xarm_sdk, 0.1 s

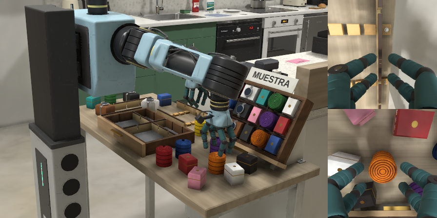R 331 -274 87, 0 0 -100, 0 100 0, 55, tips 19 -36 131, 19 35 131, -19 35 131, -19 -35 131. L 613 197 64, 18 0 -98, 98 1 18, 17, tips 19 16 131, 19 -17 131, -19 -16 131, -19 17 131. Base. Camera -554 -1282 662, 53 79 -32, 83 -55 1
right.set_servo_cartesian([330.9, -273.7, 86.8, 180.0, -0.1, 180.0])
right.set_gripper_position(417)
right.move_thumb(18.6, -35.8, 131.1)
right.move_index(18.6, 35.2, 131.3)
right.move_middle(-18.6, 35.2, 131.3)
right.move_ring(-18.6, -35.2, 131.3)
left.set_servo_cartesian([613.0, 197.1, 63.9, 169.9, 0.1, 90.6])
left.set_gripper_position(128)
left.move_thumb(18.6, 16.3, 130.9)
left.move_index(18.6, -16.6, 130.8)
left.move_middle(-18.6, -16.1, 130.6)
left.move_ring(-18.6, 16.5, 131.1)
base.move(0.0, 0.0, 0.0)

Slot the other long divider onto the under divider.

right.set_servo_cartesian([331.0, -273.8, 86.7, 180.0, -0.1, 180.0])
right.set_gripper_position(421)
right.move_thumb(18.6, -35.9, 130.7)
right.move_index(18.6, 35.6, 130.9)
right.move_middle(-18.6, 35.6, 130.9)
right.move_ring(-18.6, -35.6, 130.9)
left.set_servo_cartesian([613.5, 197.2, 32.6, 169.7, 0.0, 90.7])
left.set_gripper_position(133)
left.move_thumb(18.5, 17.1, 130.9)
left.move_index(18.6, -17.2, 130.2)
left.move_middle(-18.6, -16.0, 130.6)
base.move(0.1, -0.1, 0.0)
